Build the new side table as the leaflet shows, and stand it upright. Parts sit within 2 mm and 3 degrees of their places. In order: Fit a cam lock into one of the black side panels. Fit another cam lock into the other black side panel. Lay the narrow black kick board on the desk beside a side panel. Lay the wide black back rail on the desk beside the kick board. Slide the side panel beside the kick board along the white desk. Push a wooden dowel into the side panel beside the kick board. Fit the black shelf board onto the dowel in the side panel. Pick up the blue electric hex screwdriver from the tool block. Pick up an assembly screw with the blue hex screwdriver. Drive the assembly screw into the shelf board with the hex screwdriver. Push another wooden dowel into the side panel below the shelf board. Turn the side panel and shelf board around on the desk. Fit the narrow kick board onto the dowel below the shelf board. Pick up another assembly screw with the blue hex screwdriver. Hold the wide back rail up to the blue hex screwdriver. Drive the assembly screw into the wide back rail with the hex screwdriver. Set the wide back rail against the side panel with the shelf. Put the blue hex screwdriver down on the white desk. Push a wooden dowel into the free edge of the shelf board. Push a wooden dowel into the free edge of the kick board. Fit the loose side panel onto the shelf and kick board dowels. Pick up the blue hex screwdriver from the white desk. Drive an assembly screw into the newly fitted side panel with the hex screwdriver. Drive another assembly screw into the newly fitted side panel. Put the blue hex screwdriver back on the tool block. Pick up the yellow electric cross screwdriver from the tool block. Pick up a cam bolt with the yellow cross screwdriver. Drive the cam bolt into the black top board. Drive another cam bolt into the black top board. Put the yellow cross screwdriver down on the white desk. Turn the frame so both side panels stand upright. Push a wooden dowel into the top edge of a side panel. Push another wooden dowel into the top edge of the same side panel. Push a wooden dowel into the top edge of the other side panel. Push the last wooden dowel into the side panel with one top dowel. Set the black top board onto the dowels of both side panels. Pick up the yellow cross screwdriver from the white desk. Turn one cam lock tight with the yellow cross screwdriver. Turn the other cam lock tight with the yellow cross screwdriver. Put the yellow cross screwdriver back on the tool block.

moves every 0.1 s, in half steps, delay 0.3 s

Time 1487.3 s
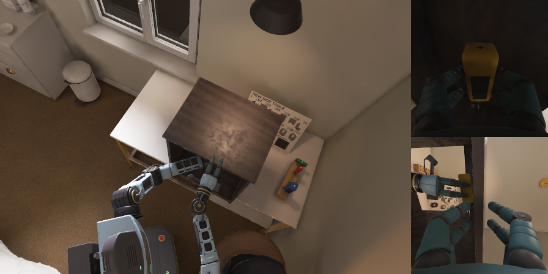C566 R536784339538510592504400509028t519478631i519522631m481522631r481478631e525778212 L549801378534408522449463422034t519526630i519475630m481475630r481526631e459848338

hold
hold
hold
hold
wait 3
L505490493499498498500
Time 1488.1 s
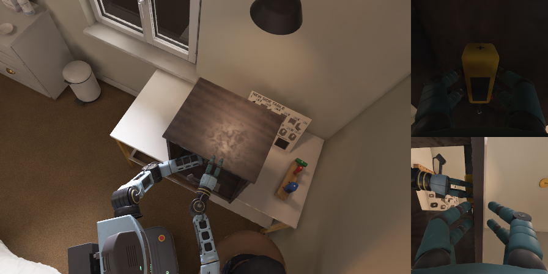C566 R536784339538510592504400509028t519478631i519522631m481522631r481478631e525778212 L551797380537410523456462419034t518525630i519475630m481475630r481526631e458846341

L509486489499498496500
L515484487
L515486487
L514488488499500498500
L509492489
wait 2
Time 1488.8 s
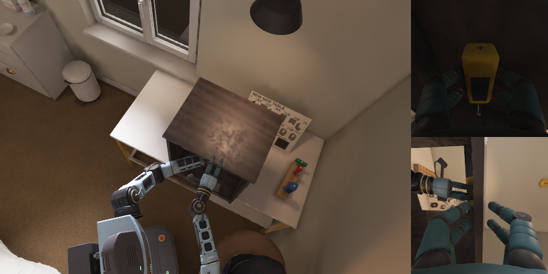C566 R536784339538510592504400509028t519478631i519522631m481522631r481478631e525778212 L553796379535409523456462419034t518525630i519475630m481475630r481526631e461846340

hold
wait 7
L500494497
L503494497
L505494496
L503496495
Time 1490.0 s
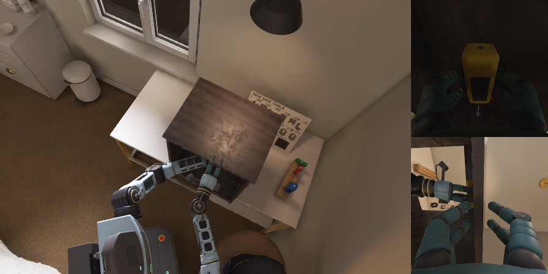C566 R536784339538510592504400509028t519478631i519522631m481522631r481478631e525778212 L554795378535409524456462419034t518525630i519475630m481475630r481526631e463846339

L502496493
L502496493
hold
L500496494
L500496494
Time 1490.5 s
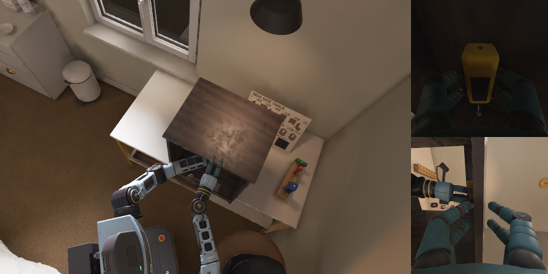C566 R536784339538510592504400509028t519478631i519522631m481522631r481478631e525778212 L555795378535409524456462419034t518525630i519475630m481475630r481526631e464845339

L502496493
hold
L503494495
L499496496
hold
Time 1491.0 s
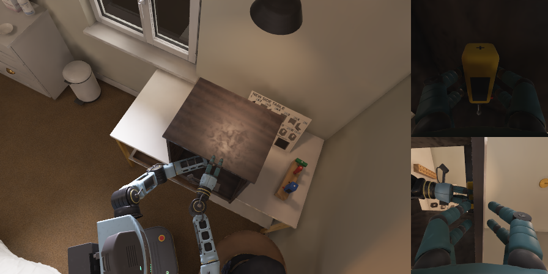C566 R536784339538510592504400509028t519478631i519522631m481522631r481478631e525778212 L556795378534409524455462419034t518525630i519475630m481475630r481526631e464845338

hold
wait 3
Rt500506500i500494500m500495500r500505500 L500494494
Lt500460479
Rt500506500i500494500m500494500r500505500
Rt500506500i500494500m500494500r500505500
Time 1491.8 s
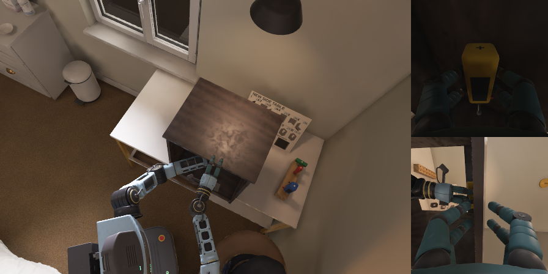C566 R536784339538510592504400509028t519478631i519522631m481522631r481478631e525778212 L556795378534409524455462419034t518525630i519475630m481475630r481526631e465845338

Rt500506500i500494500m500495500r500505500
Rt500501500i500494500m500494500r500505500
Ri500499499m500499499r500505500 L500496494
Rt500518492i500476488m500477488r500522489
Rt500532480i500458468m500459469r500541470
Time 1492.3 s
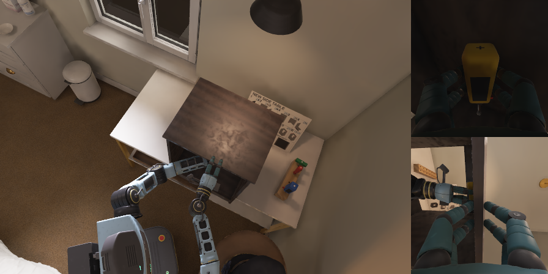C566 R536784339538510592504400509012t519486632i519515632m481515632r481485631e525778212 L556795378534409524456462419034t518526630i519475630m481475630r481526631e465845338

Rt500540469i500450449m500450450r500549450
Ri500451450m500451451r500548452
Rt499538471
Rm500452452
hold
hold
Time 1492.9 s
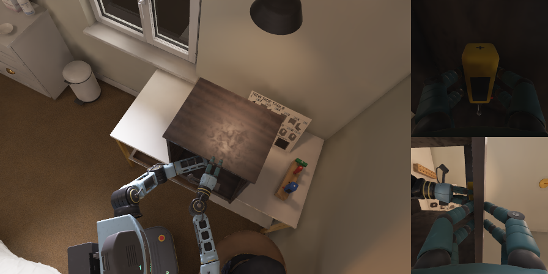C566 R536784339538509592503400509007t518488631i519512631m481512630r481488631e525779212 L556795378534409524455462419034t518525630i519475630m481475630r481526631e465845338

hold
R498496491
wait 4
L502494493
L507494489
L509494489
L510496487
hold
L510496487
L508494488
L511494488
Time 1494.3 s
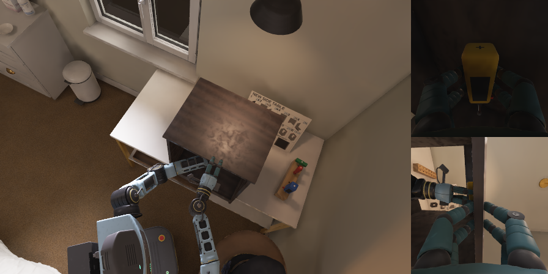C566 R536784339538509592503400509007t518488631i519512631m481512630r481488631e526779211 L556795378534409524455462419034t519525630i519475630m481475630r481526631e465845338

hold
L511494485
L511494485t500460477i500553459m500552460
hold
Rt501538471r500547451 L511494485
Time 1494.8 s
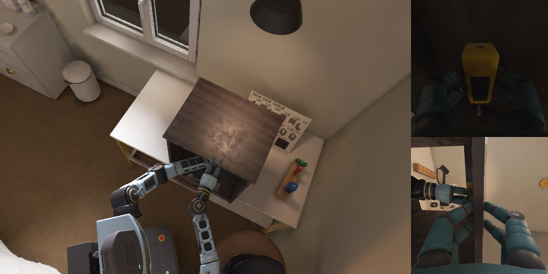C566 R536784339538509592503400509007t518488631i519512631m481512630r481488631e526779211 L557795378534409525455461419034t519525630i519475630m481475630r481526631e466845338

hold
hold
L510494487
hold
hold
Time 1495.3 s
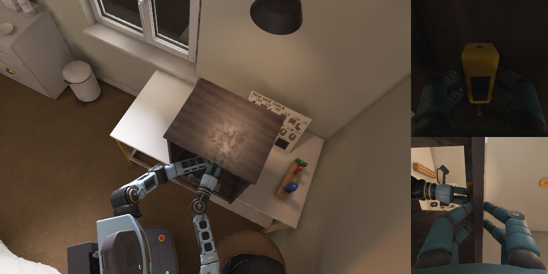C566 R536784339538509592503400509007t519488631i519512631m481512630r481488631e526779211 L558795377534410525455461420034t519525630i519475630m481475630r481526631e466845338

hold
R490496498
hold
L508496491
hold
hold
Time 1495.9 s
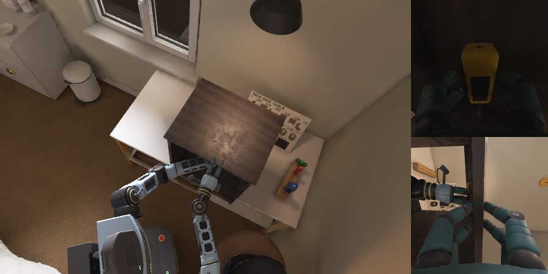C566 R537784338539509592503400509007t519488631i519512631m481512630r481488631e526779211 L558795377535410525455461420034t519525630i519475630m481475630r481526631e467845338

hold
hold
L505494491
L507494489
L509494489
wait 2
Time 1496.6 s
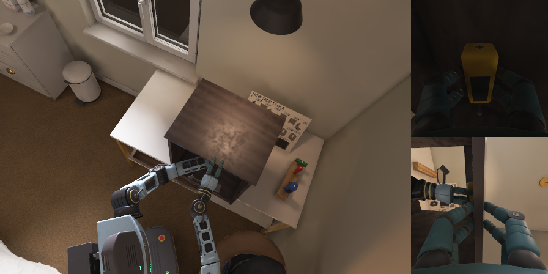C566 R537784338539509592503400509007t519488631i519512631m481512630r481488631e526779211 L559795377535409525454461420034t519525630i519475630m481475630r481526631e467844338

L508496488
L508496488
L509496489
L509496489
Rt499537472i500451451m500452453r500547450
L510494487
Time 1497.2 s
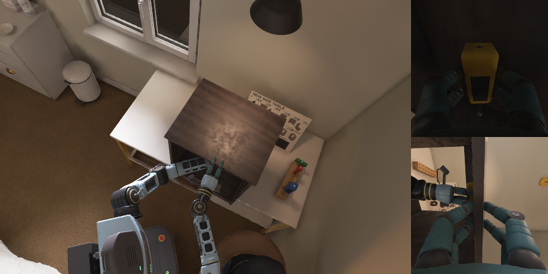C566 R537784338539509592503400509007t519488631i519512631m481512630r481488631e526779211 L559795376535410525454461420034t519525630i519475630m481476630r481526631e467844337

hold
hold
Rt500538471m500452452r500547452 L509496489
L509496489
hold
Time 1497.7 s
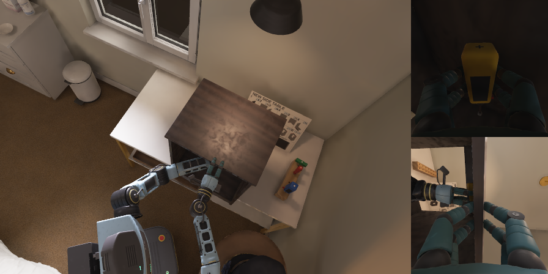C566 R537784338539509592504400509007t518488631i519512631m481512630r481488630e526779211 L560795376535410525454460420034t519525630i519475630m481476630r481526631e468844337

L509494489
hold
hold
hold
hold
L505496491
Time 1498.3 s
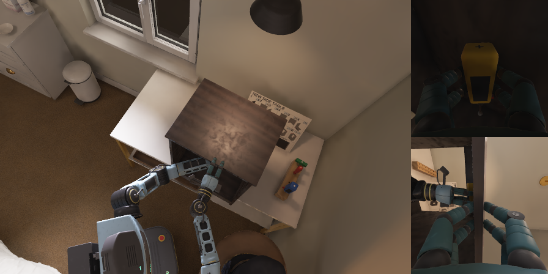C566 R538784338539509591504400509007t518488631i519512631m481512630r481488630e526779211 L560795376535410525454460421034t519525630i519475630m481476630r481526631e468844337

Rt500531480i500458466m500459467r500541467 L501496492
Rt500512495i500483492m500483492r500517492 L498494494
Rt500499500i500501500m500501500r500499500 L495494497
Rt500497500i500503500m500503500r500497500 L492494499
Rt500496500i500505500m500505500r500496500 L488496502
Rt500492500i500509500m500509500r500492500 L482496507
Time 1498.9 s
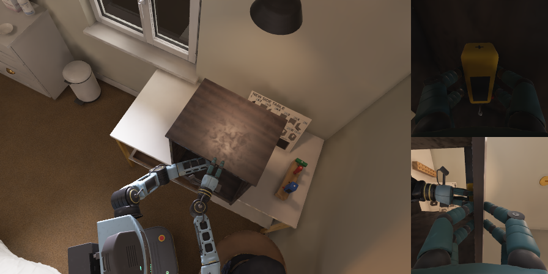C566 R538784338539509591504400509008t518488631i519512631m481512630r481487631e526779211 L560795376535410525454461420034t519525630i519475630m481476630r481526631e468844337

Rt500492499i500507500m500507500 L481496508
Rt500496500r500496500 L480494507
L480494504
L483494501
hold
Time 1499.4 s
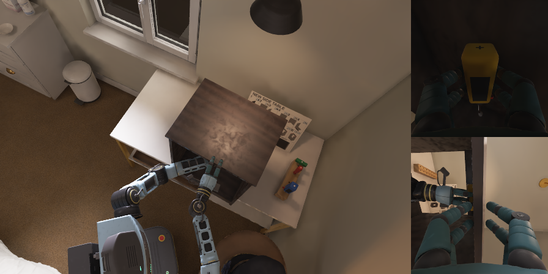C566 R536784338538510592504400509026t518478631i519520631m481520631r481479631e525778212 L558795377535409524455461419034t519525630i519475630m481475630r481526631e466844338

hold
hold
hold
hold
hold
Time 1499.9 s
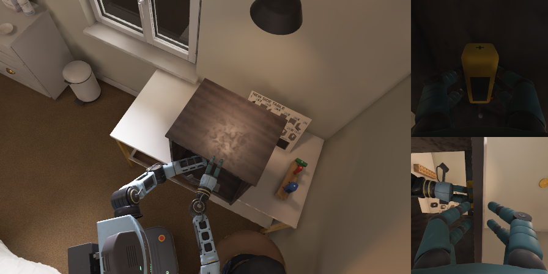C566 R536784338538510592504400509028t518478631i519522631m481522631r481478631e525778211 L555795378535409524456462419034t519525630i519475630m481475630r481526631e464845339

R495498497
R496498498
R496498498
hold
hold
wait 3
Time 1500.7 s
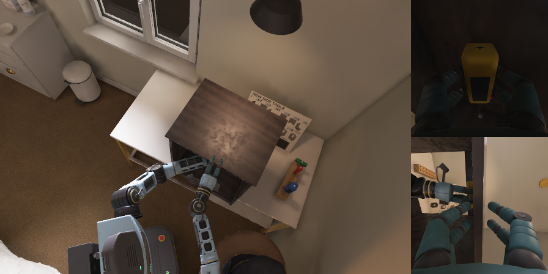C566 R536784339538510592504400509028t518478631i519522631m481522631r481478631e525778212 L555795378535409524456462419034t519525630i519475630m481475630r481526631e464845339

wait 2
R477498488 L484506484500494506500
R455498480 L471520469499488511500
R433496473 L453534450498480520500
R423488471e498484494 L440542441496476524500
R433462470492496499500 L435546435498472525500
R449432467485492497500t500494500i500506500m500506500r500494500 L433548433499472527500
R466410466476488496500t500489500i500511500m500511500r500489500 L435548432499470527500
R477406460473486496500 L439546431499474527500
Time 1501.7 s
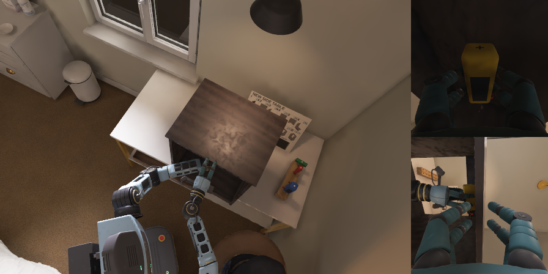C566 R527784336538510592504400509028t518478631i519522631m481522631r481478631e526778211 L550800372541413529467457416034t519525630i519475630m481475630r481526631e453851336

R501426442472484498500 L445538426508486525500
R527456423472484498500e490444422 L452530421518504524500e411500481
R550482411472484498500e504470411 L459524414525518523500e408482512
R561498405473486496500e511490410 L464520410529524525500
R564502405475486498500 L468518409529526525500
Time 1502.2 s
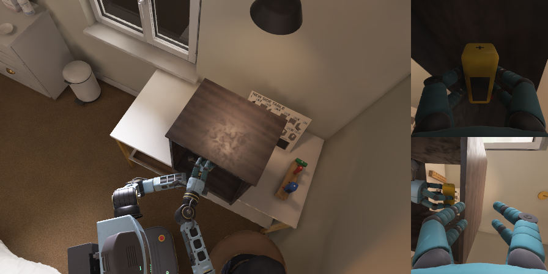C566 R520769329531522592500403524048t518467631i519532631m481532631r481468631e521761203 L538811359551423538492451413034t519525630i519475630m481475630r481526631e435860323

R565506404473486499500 L470516408529528525500
R561506405473486499500 L476514406525532523500
R559506409473486496500 L484514404522534523500
R553506419476488496500 L496514402519536523500
R544506434480490498500 L503514401516538523500e490450563
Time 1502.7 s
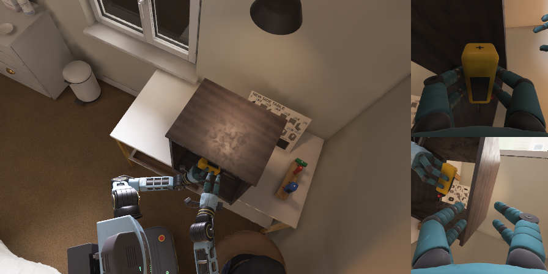C566 R532768310523539589495409541050t518467631i519533631m481533631r481467631e523759185 L531816341569429516487466407034t519525630i519475630m481475630r481526631e416854326

R528504458 L506514401516540523500e504446573
L506516401515540524500e512448571
R504502492 L504514405515540524500e520454561
L504514411514536522500e524462550
L503510422513532518500
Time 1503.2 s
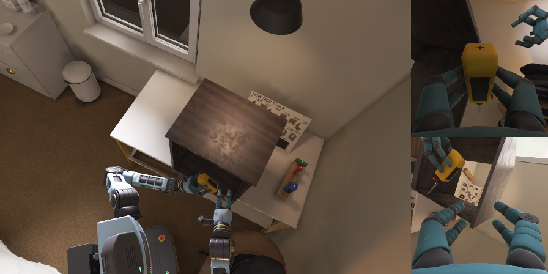C566 R542769295516551584489416553050t518467631i519533631m481533631r481467631e526765176 L530819321580442489469474408034t519525630i519475630m481475630r481526631e410845337

L503508438509524514500
L503504461506516508500
L502502480504508505500
hold
L497498497
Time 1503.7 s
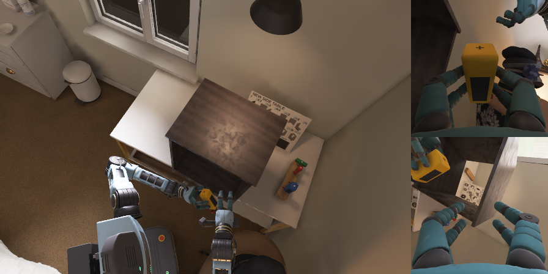C566 R542769295516552584490416554050t518467631i519533631m481533631r481467631e526765176 L531822303583456465452476416034t519525630i519475630m481475630r481526631e414837347

hold
hold
R496496495e497492500 L497494497
R497486497e497482500 L497484497e503488500
R497472497e497468500 L497470497i499553459m499553459r499446458e503474500
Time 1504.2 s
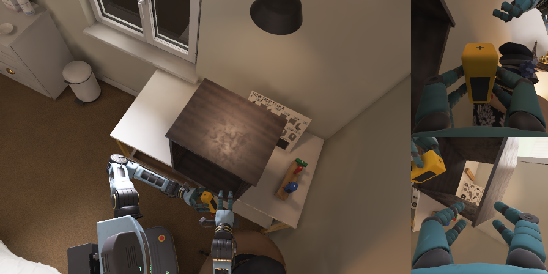C566 R543769295516552584490416554050t518467631i519533631m481533631r481467631e526765176 L531823301582458462449476417034t519525630i519475630m481475630r481526631e415836348

R497454497e500458503 L497454497e503460500
R496440495e500450503 L497438497e503450500
R496432495e500444506 L497432497e503446500
R496436495e500444503 L497434497e503446500
R497440497e500446503 L497440497e503448500
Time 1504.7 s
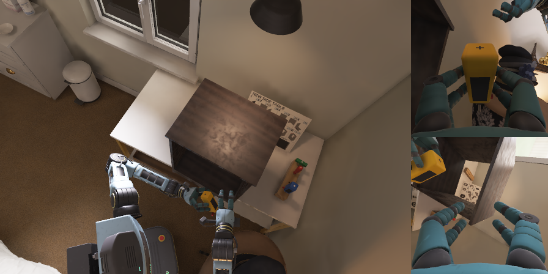C566 R543764295516552584490416554050t518467631i519533631m481533631r481467631e526761176 L531818301582458462449476417034t519525630i519475630m481475630r481526631e415833348

R497448497e501450502 L499446498e503450500
R499448496e501450502 L500446497e503450500
R499448496e501450502 L500446497e503450500
R499446496e501448502 L497446497e502450499
R497448497e501448502 L497448497e502448499
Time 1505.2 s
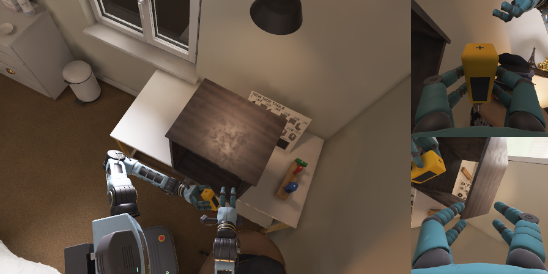C566 R542752295516552584490416554050t518467631i519533631m481533631r481467631e526750176 L531806301582458462449476417034t519525630i519475630m481475630r481526631e415822349

R496446495e501446502 L497444497e502446499
R496444495e501446502 L497444497e503444500
R496446495e501446502 L497444497e503446500
R497454497e502448499 L497452497e503448500
R497468497e502460499 L497466497e504460499
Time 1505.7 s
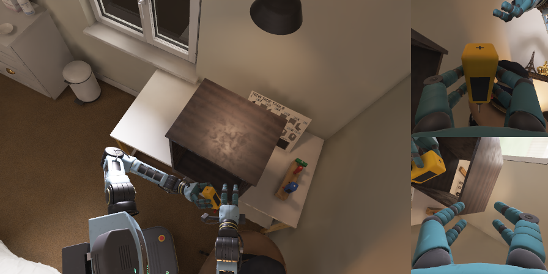C566 R542741295516552584490416554050t518467631i519533631m481533631r481467631e526739176 L531795301582458462449476417034t519525630i519475630m481475630r481526631e415811348

hold
hold
hold
hold
B500501502
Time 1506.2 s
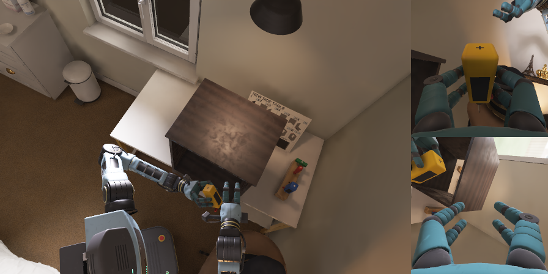C566 R542734295516552584490416554050t518467631i519533631m481533631r481467631e526729176 L531788301582458462449476417034t519525630i519475630m481475630r481526631e415801348

B498502509
B495505519
B492507530
B490510541
B487512551
B484515560
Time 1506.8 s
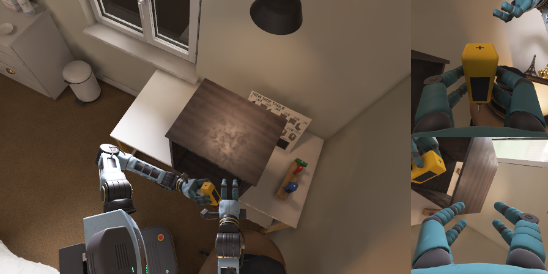C566 R540734299513552584488416553050t518467631i519533631m481533631r481467631e526729179 L528788305584458465452476415034t519525630i519475630m481475630r481526631e411801348

B482516567
B481518574
B480519579
B479519582
B478519584
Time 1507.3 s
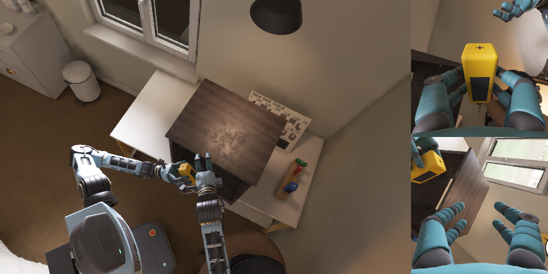C566 R515734324496552585477416550050t518467631i519533631m481533631r481467631e527729201 L503788327589458482470476407034t519525630i519475630m481475630r481526631e382801346

B478520585
B478520584
B479519581
Li499553459m499553459r499446458 B480518577
Li499553459m499553459r499446458 B481517571
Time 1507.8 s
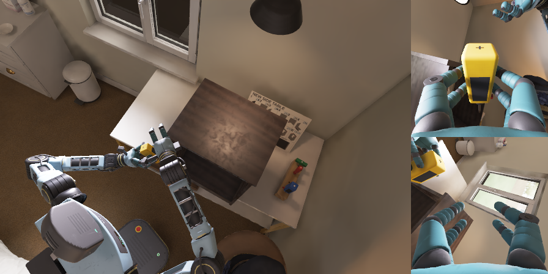C566 R472734350471552580464416541050t518467631i519533631m481533631r481467631e520729235 L460788350590458509499476403034t519525630i519475630m481475630r481526631e339801333

Li499553459m499553459r499446458 B483516564
Li499553459m499553458r499446458 B486514556
Li499553459m499553458r499446458 B488511547
Li499553459m499553458r499446458 B491509537
Li499553459m499553458r499446458 B493506526
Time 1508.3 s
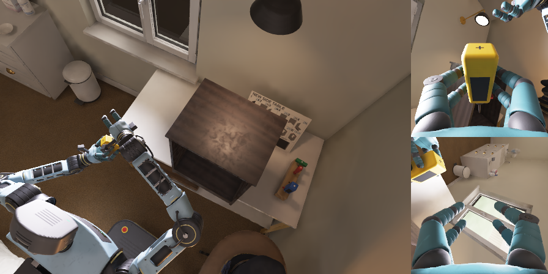C566 R430734361452552570454416531050t518467631i519533631m481533631r481467631e505729264 L418788358585458532523476406034t519525630i519475630m481475630r481526631e305801310

Li499553459m499553458r499446458 B497504514
Li499553459m499553458r499446458
Li499553459m499553458r499446458
Li499553459m499553458r499446458
Li499553459m499553458r499446458
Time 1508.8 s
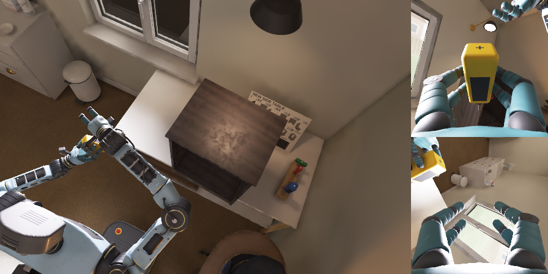C566 R414734362445552565451416526050t518467631i519533631m481533631r481467631e496729275 L401788358581458540533476409034t519525630i519475630m481475630r481526631e292801297

Li499553459m499553458r499446458
Li499553459m499553458r499446458
Li499553459m499553458r499446458
Li499553459m499553458r499446458
Li499553459m499553458r499446458
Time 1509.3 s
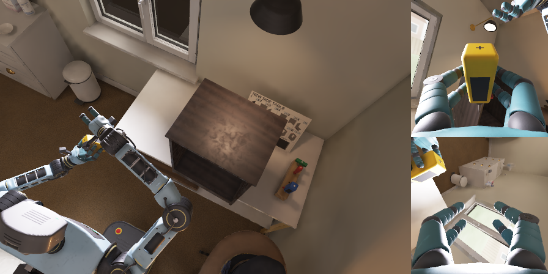C566 R414734363445552565452416526050t518467631i519533631m481533631r481467631e496729275 L402788358581458540533476408034t519525630i519475630m481475630r481526631e292801297

Li498553459m499553458r498446458
Li498553459m499553458r498446458
Li498553459m499553458r498446458
Li498553459m498553458r498446458
L507496499501500504500i498553459m498553458r498446458
L524492506502502512500i498553459m498553458r498446458
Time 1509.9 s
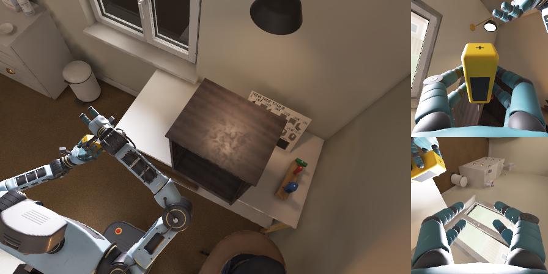C566 R414734363445552565452416526050t518467631i519533631m481533631r481467631e496729275 L402788358581458540533476408034t519525630i519475630m481475630r481526631e292801297

L547488515504504523500i498553459m498553458r498446458
L567484524504506533500i498553459m498553458r498446458
R512496493499498498500 L583480530505506540500i498553459m498553458r498446458
R532490486496494493500 L591476534506506545500i498553459m498553458r498446458
R556482477491490486500 L596474534507508549500i498553459m498553458r498446458
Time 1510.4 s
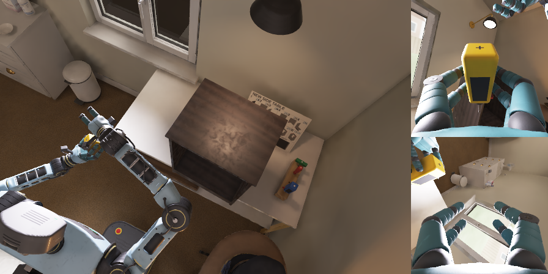C566 R414734362445552565452416526050t518467631i519533631m481533631r481467631e496729275 L405787359584462539533479408034t519525630i519475630m481475630r481526631e293802299

R580474467489486481500 L598474536508508550500i498553459m498553458r498446458
R594468460486484478500 L595472532507508552500i498553459m498553458r498446458
R602466456487482475500e513492478 L590468529507506552500i498553459m498553458r498446458
R603466455485482473500e507486481 L579460517508504550500i498553459m498553458r498446458
R603466455484480472500e501482483 L566448497514500548500i498553459m498553458r498446458
